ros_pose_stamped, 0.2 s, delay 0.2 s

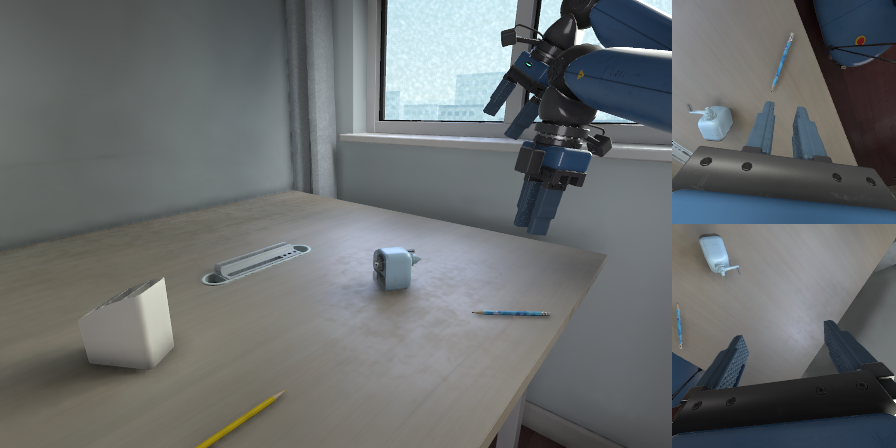R 527 -201 328, 52 4 -85, 72 -56 41, 94. L 387 -18 177, 12 9 -99, -79 61 -5, 26. Camera 195 600 355, 69 -66 -29, -70 -72 -1
right_pose: {position: {x: 0.5274, y: -0.2006, z: 0.3278}, orientation: {x: 0.848, y: 0.455, z: 0.248, w: 0.108}}
right_gripper: {position: 0.0940}
left_pose: {position: {x: 0.3875, y: -0.0183, z: 0.1768}, orientation: {x: -0.444, y: 0.893, z: 0.011, w: 0.075}}
left_gripper: {position: 0.0258}

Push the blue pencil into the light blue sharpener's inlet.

right_pose: {position: {x: 0.5205, y: -0.1992, z: 0.3306}, orientation: {x: 0.840, y: 0.476, z: 0.230, w: 0.119}}
left_pose: {position: {x: 0.3750, y: -0.0536, z: 0.1668}, orientation: {x: -0.357, y: 0.931, z: 0.027, w: 0.065}}
